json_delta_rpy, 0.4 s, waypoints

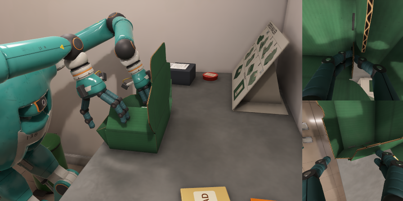R 504 -99 951, 33 -2 -94, 94 -5 33, 109, tips 0 -63 145, 12 63 146, -12 62 147. L 594 120 897, 42 2 -91, -4 100 0, 0, tips 0 8 144, 12 -6 147, -12 -6 146. Base. Camera 829 -660 1321, -28 85 -44, 96 28 -7

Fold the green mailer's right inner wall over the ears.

{"right": {"position": {"x": 10.0, "y": 9.6, "z": -25.4}, "rotation": {"roll": 0.2, "pitch": 0.0, "yaw": 0.2}, "index": {"index_x": 0.0, "index_y": -0.7, "index_z": 0.1}, "middle": {"middle_x": 0.0, "middle_y": 0.3, "middle_z": -0.1}}, "left": {"position": {"x": 0.6, "y": 1.3, "z": -6.1}, "rotation": {"roll": 0.2, "pitch": 0.6, "yaw": 0.1}, "thumb": {"thumb_x": 0.0, "thumb_y": -10.3, "thumb_z": -4.3}, "index": {"index_x": 0.0, "index_y": 14.6, "index_z": -7.3}, "middle": {"middle_x": 0.0, "middle_y": 8.8, "middle_z": -3.6}}, "base": {"forward": 0.0, "left": -0.1, "turn_left": 0.0}}
